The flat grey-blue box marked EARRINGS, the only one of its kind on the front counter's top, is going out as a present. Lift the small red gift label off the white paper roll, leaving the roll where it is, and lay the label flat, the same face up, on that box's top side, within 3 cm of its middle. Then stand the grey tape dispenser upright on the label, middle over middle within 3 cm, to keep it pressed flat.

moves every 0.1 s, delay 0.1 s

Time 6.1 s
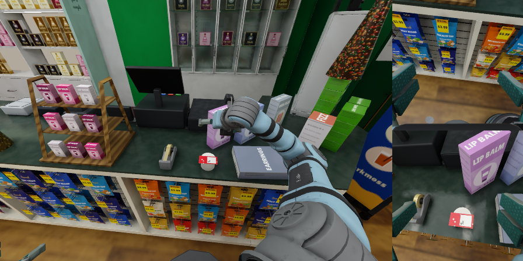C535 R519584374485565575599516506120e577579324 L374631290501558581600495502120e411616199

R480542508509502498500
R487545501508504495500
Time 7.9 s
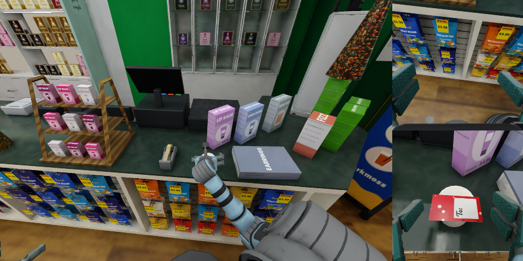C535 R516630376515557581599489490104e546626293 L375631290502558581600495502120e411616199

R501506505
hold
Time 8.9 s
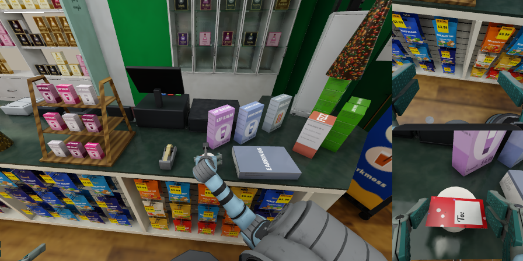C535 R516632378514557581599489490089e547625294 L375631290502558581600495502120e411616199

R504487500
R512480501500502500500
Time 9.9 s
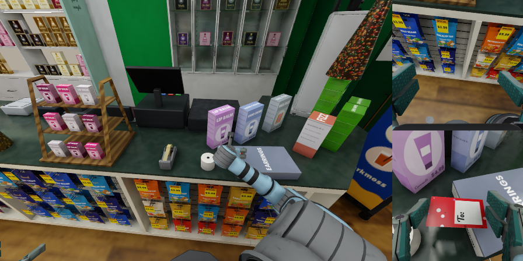C535 R547622380537557573592490461089e574607307 L374631290502558581600495502120e411616199

R551499503500516500500
R551499503499516500500
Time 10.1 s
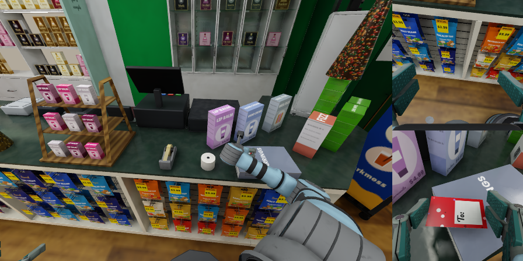C535 R559622381546557568586490450089e581599309 L375631290502558581600495502120e411616199

R550500503499516499500
R544504502499514499500
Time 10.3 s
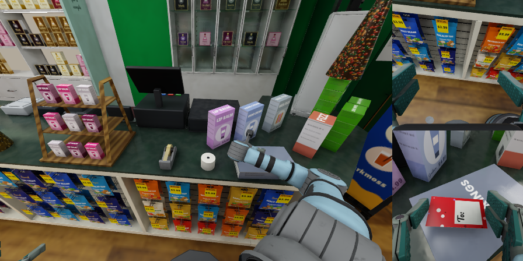C535 R570622382553557562580490440089e587589311 L375631290502558581600495502120e411616199

R535509501499511500500
R521515500500507500500
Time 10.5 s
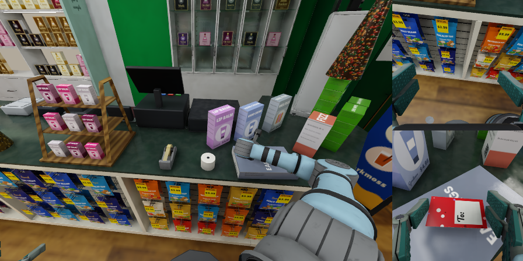C535 R580623383560557556573490432089e590582312 L374631290502558581600495502120e411616199

R510520500
R503518499
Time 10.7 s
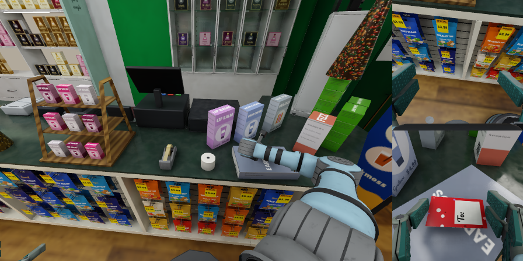C535 R585626383563557553569490428089e591582311 L375631290502558581600495502120e411616199

R500512499
hold
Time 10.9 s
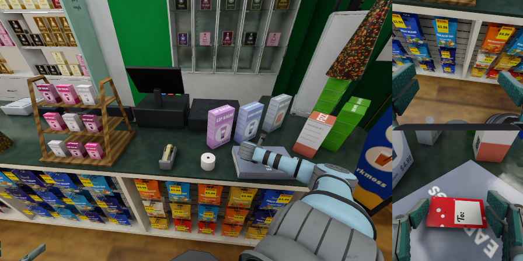C535 R586630383563557552568490428089e590587310 L375631290502558581600495502120e411616199

R499502500
hold
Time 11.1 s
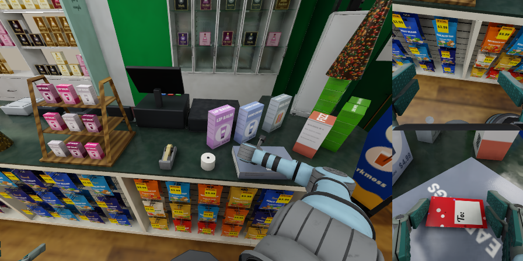C535 R586632383564557552569490428089e589588309 L375631290502558581600495502120e411616199

hold
R500500500500500500511
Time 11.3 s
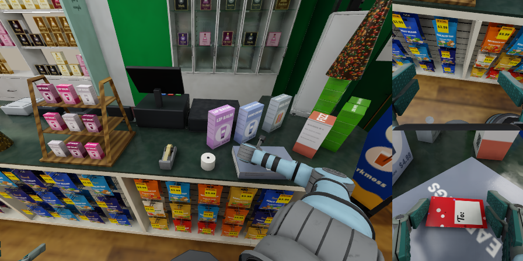C535 R586632383564557552569490428089e589589309 L375631290502558581600495502120e411616200

hold
hold
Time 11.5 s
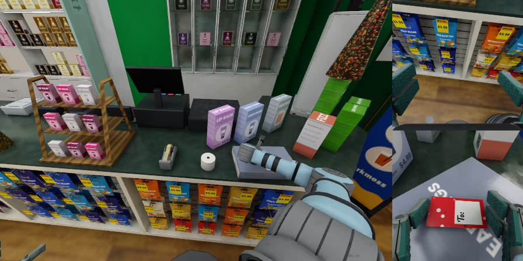C535 R586632383564557552569490428090e589589309 L375631290502558581600495502120e411616199

hold
hold
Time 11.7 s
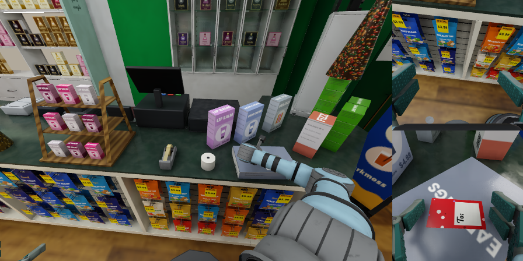C535 R586632383564557552569490428100e589589309 L375631290502558581600495502120e411616199

hold
R499493500
R496486500
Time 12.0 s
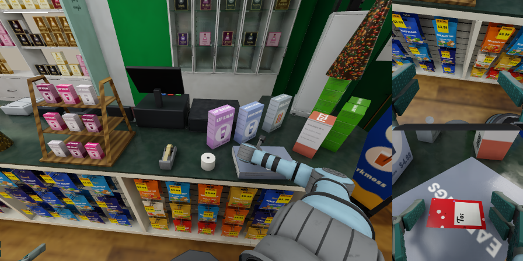C535 R586632383564557552569490428100e589589309 L375631290502558581600495502120e411616199

R487481501500498500500
R476479501500495501500
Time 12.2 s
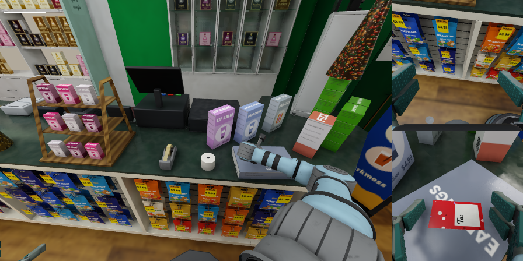C535 R585629383563557552569490428100e589587310 L374631290502558581600495502120e411616199

R464487502500492501500
R454495502500490501500
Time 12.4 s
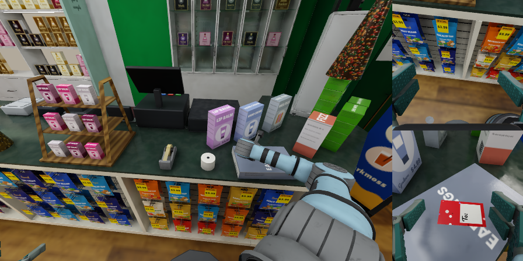C535 R580624383561557555571490431100e589586311 L374631290501558581600495502120e411616199

R449499502501489501500
R447501502501488501500
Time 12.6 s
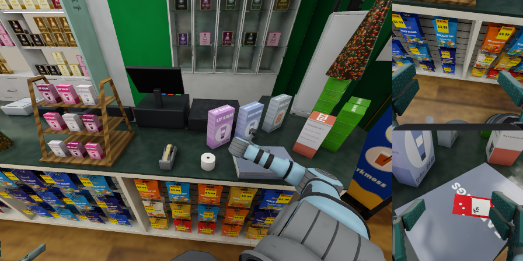C535 R570623384556558558576490436100e583594311 L375631290501558581600495502120e411616200

R447501502501488501500
R447501502501488502500
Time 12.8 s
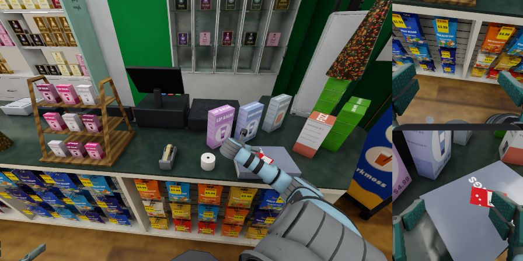C535 R559623384551559563581491443100e574604310 L375631290501558581600495502120e411616199

R448501501500488502500
R447501500500488502500
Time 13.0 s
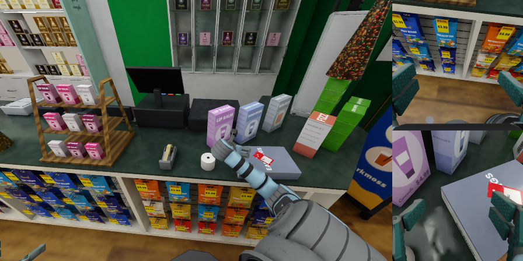C535 R547623385545559567586492450100e564611309 L375631290501558581600495502120e411616199

R447501500500489502500
R448501500500489502500
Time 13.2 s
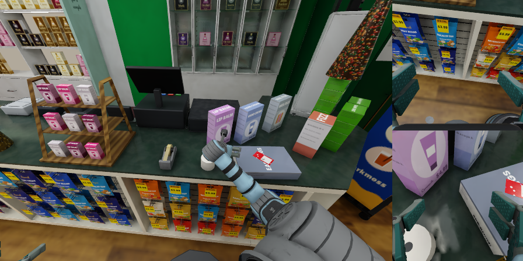C535 R536623385538560570590493458100e553616308 L375631290501558581600495502120e411616199

R447501500500488502500
R448501499499488503500
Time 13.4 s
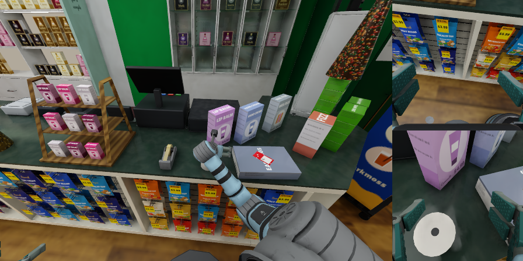C535 R524623385532561573593493465100e543619306 L375631290501558581600495502120e411616199

R448502499499489503500
R448502499499489502500
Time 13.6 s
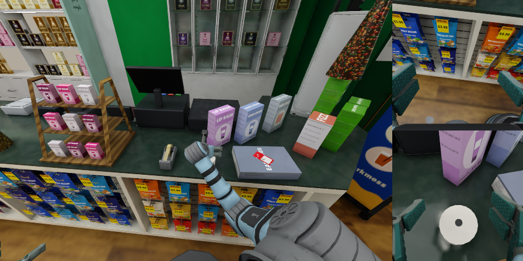C535 R513624385525562575596494472100e534620305 L375631290501558581600495502120e411616199

R448501498498489502500
R448501498498489503500
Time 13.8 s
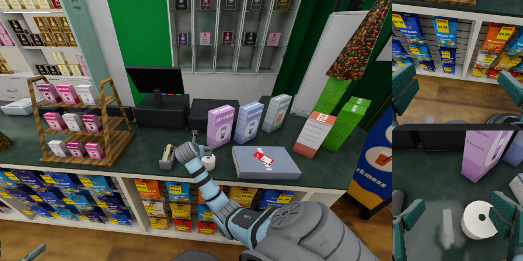C535 R502624385519563575598495480100e524620303 L375631290501558581600495502120e411616199

R447502498498488503500
R448502498498488503500
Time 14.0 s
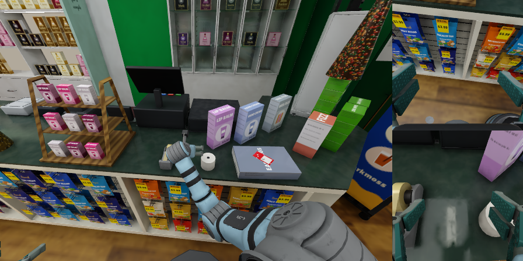C535 R491624385512565575599496487100e516618302 L375631290501558581600495502120e411616199

R452501498498490503500
R459501497498491503500
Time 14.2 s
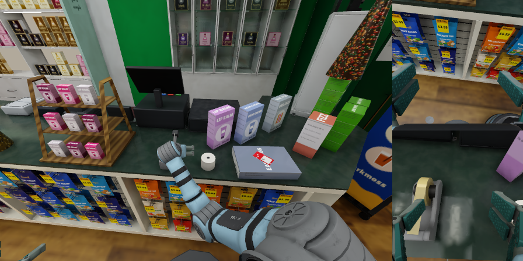C535 R479625384505566575600497496100e510616301 L375631290501558581600495502120e411616200

R470501497499493502500
R482501498500495502500
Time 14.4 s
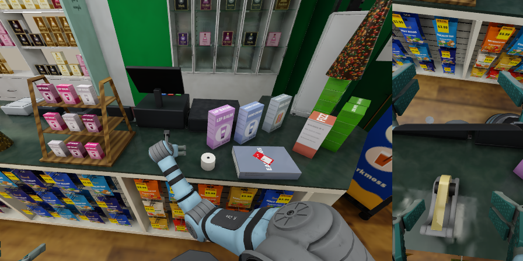C535 R470625384500567574600498502100e504614300 L375631290501558581600495502120e411616199

R491500500
R498500500
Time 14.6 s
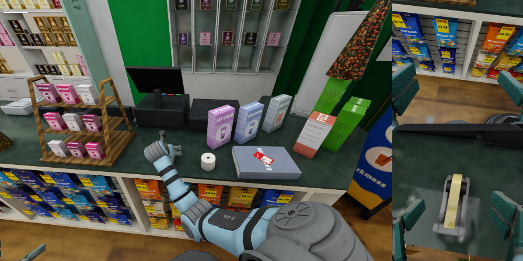C535 R466625384497567574600499505100e503613300 L375631290502558581600495502120e411616199

hold
hold
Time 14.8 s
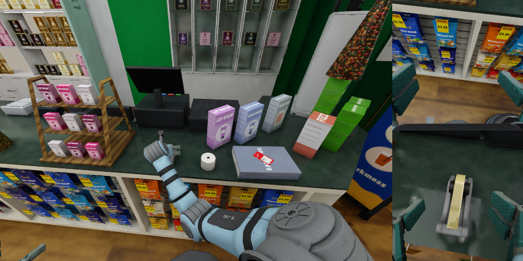C535 R465625384496567574600500506100e502613300 L375631290502558581600495502120e411616199

R500505504500502500483
R499511509502504500500
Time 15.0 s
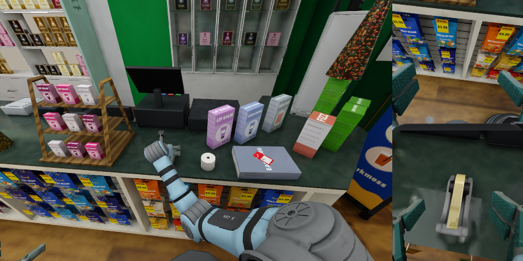C535 R465625384496567574600500506100e502613300 L375631290502558581600495502120e411616199

R499517514504506500500
R499522518504508500500
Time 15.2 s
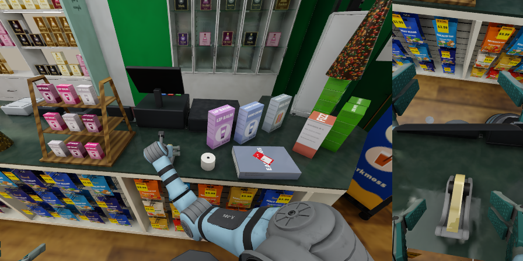C535 R465628386498567575600500503092e502612301 L375631290502558581600495502120e411616200

R499523517504507500500
R500522514503505500500
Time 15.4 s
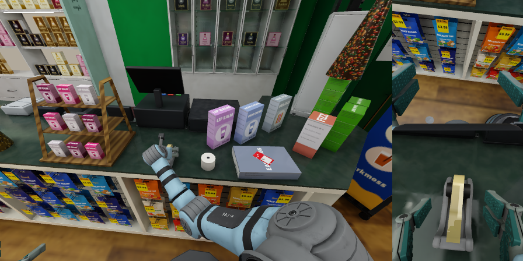C535 R465633390503564576600499497083e501611302 L375631290501558581600495502120e411616200

R500517509502503501500
R500512506501502501500
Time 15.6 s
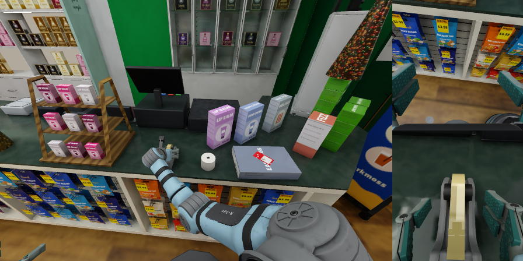C535 R465638393507563578600499492083e500609304 L375631290501558581600495502120e411616199

R500507503
hold
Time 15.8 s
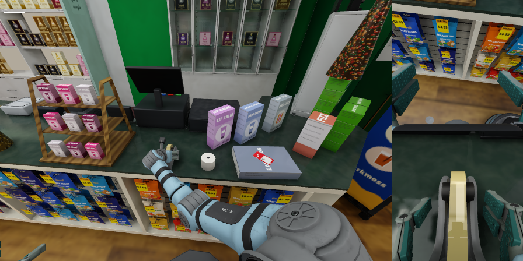C535 R465641395508562578600500490083e500608305 L375631290502558581600495502120e411616199

hold
R500500500500500500466
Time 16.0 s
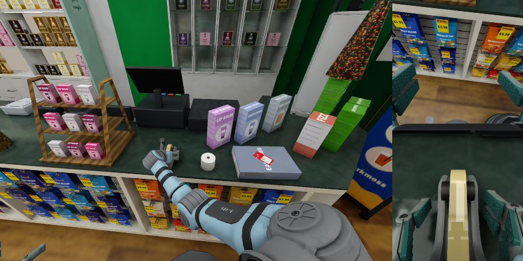C535 R464641395508562578600500490083e500607305 L375631290502558581600495502120e411616199

hold
hold
hold
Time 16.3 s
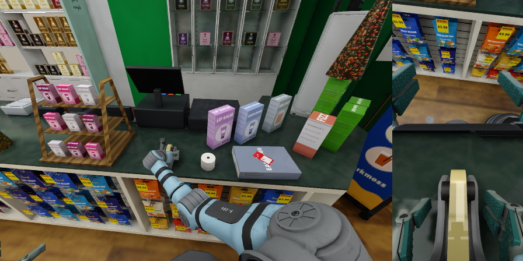C535 R465641395508562578600500490083e500607305 L375631290502558581600495502120e411616199

hold
hold
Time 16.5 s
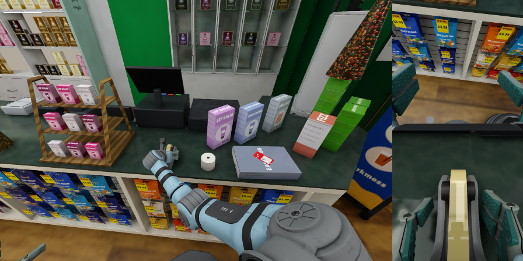C535 R464641395508562578600500490070e500607305 L375631290502558581600495502120e411616199

hold
hold
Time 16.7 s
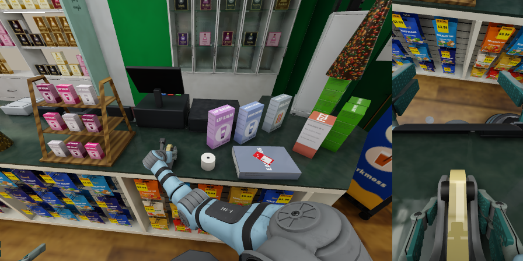C535 R465641395508562578600500490057e500607305 L375631290502558581600495502120e411616199

hold
hold
R500492500
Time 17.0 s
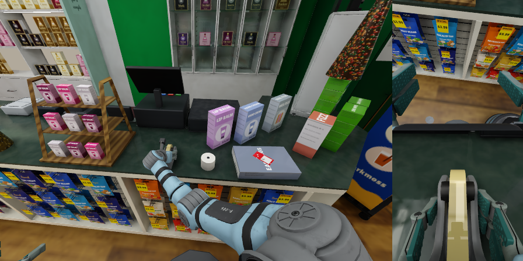C535 R465641395508562578600500490057e500607305 L375631290502558581600495502120e411616199

R502484499
R511474496501501500500
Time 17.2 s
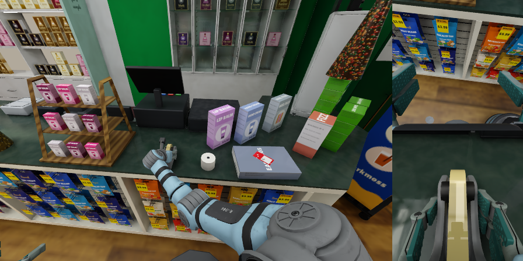C535 R465640395508562578600500490057e500607304 L375631290502558581600495502120e411616199

R522467492501502500500
R534470488501504500500
